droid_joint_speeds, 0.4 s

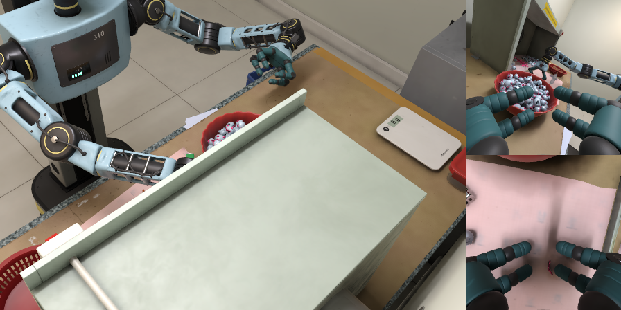R joints 76 1 -57 38 70 -88 20, 617 -18 6, 1 28 -96, 98 18 6, 30, tips 19 -23 109, 19 23 109, -19 23 109, -19 -23 109. L joints 13 46 23 88 -56 90 -128, 477 344 177, 36 -93 -7, -84 -35 42, 24, tips 19 20 109, 19 -20 109, -19 -20 109, -19 20 109. Torso joints 509. Camera 1097 -513 1062, -41 50 -76, 71 70 8

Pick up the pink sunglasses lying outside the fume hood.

[0.01, -0.03, 0.00, -0.07, -0.01, 0.01, 0.00, 0.77, 0.000, 0.003, -0.001, 0.000, 0.001, 0.001, 0.000, 0.001, 0.001, 0.000, -0.001, 0.001, 0.00, 0.00, 0.00, 0.00, 0.00, 0.00, 0.00, 0.78, 0.000, 0.000, 0.000, 0.000, 0.000, 0.000, 0.000, 0.000, 0.000, 0.000, 0.000, 0.000, 0.000]
